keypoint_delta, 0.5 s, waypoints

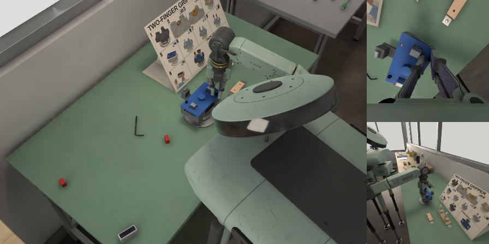R 125 1056 929, 0 100 0, 99 0 -14, 13. Base. Camera 1173, 0 80 60, 100 0 0

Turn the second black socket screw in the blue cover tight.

R500500500509500481491500518 B500500500
